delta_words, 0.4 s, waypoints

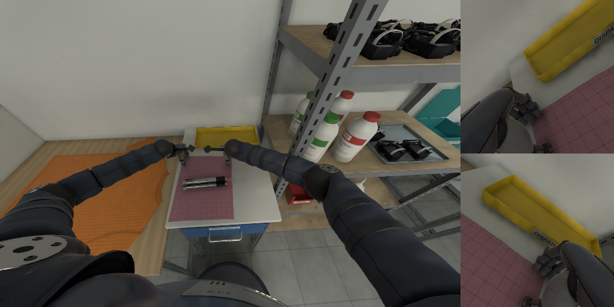R -14 617 502, -5 100 0, -3 0 100, 41, tips 15 19 124, 21 75 125, 4 75 125, -12 75 122, -28 77 109. L -233 618 503, 5 100 0, 2 0 -100, 41, tips 15 -19 125, 22 -75 125, 4 -74 125, -12 -75 122, -28 -77 110. Base. Camera 633, 0 75 66, 100 0 0

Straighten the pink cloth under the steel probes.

R down 1 near 2 tipaway 0 close 19t500512500i500488500m500488500r500488500l500488500 L down 2 near 2 tipaway 0 close 20t500486500i499511501m500511501r500513500l500510499 B500500500
